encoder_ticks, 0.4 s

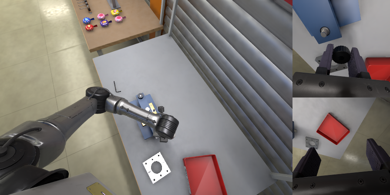R joints 99 73 -88 122 98 -97 50, 411 -358 426, 0 0 -100, 0 -100 0, 94. L joints 41 21 -78 115 45 -100 112, 337 20 127, 0 0 -100, 47 -88 0, 32. Torso joints 453. Base. Head 33 66. Camera 210 32 799, 34 22 -91, 54 -84 0
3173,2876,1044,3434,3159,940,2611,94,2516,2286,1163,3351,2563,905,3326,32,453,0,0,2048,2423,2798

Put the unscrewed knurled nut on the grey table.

3173,2877,1044,3434,3160,940,2611,94,2597,2220,1008,3270,2592,1016,2845,0,453,0,0,2048,2422,2798
